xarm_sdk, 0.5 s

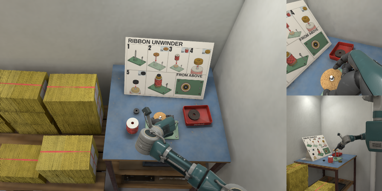R 561 -296 946, 66 17 -73, 25 -97 0, 34, tips 16 12 125, 15 79 125, 6 44 65, -10 41 59, -21 40 53. Base. Camera 87 -192 1821, 56 -2 -83, 1 -100 4
arm.set_servo_cartesian([561.3, -295.7, 945.5, 179.8, -43.2, 14.4])
arm.set_gripper_position(301)
arm.move_thumb(15.9, 12.4, 124.6)
arm.move_index(14.9, 79.0, 125.3)
arm.move_middle(6.2, 43.8, 65.3)
arm.move_ring(-9.7, 41.3, 58.6)
arm.move_little(-21.3, 40.3, 53.2)
base.move(0.0, 0.0, 0.0)

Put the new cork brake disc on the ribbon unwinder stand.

arm.set_servo_cartesian([562.2, -295.4, 877.4, 179.8, -43.1, 14.4])
arm.set_gripper_position(170)
arm.move_thumb(16.3, 19.8, 124.2)
arm.move_index(15.2, 73.2, 124.6)
arm.move_middle(6.1, 43.9, 65.2)
arm.move_ring(-9.8, 41.5, 58.4)
arm.move_little(-20.9, 40.3, 53.0)
base.move(-0.1, -0.1, 0.0)
